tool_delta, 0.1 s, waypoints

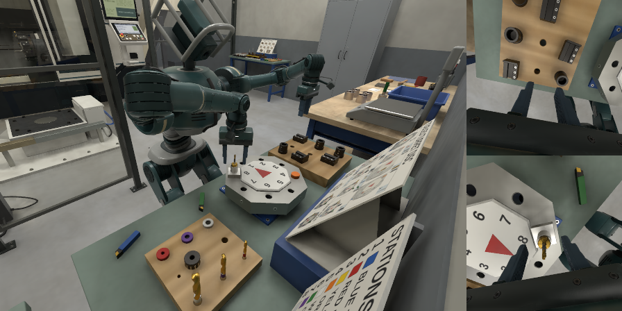R 22 405 647, 0 100 0, -100 0 0, 58. L 329 312 920, 0 100 0, -71 0 -70, 36. Base. Camera 1350, 2 51 86, 100 -4 0

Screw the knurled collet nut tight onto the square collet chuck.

R500500490500501501500 L500500500500500500500 B499500500
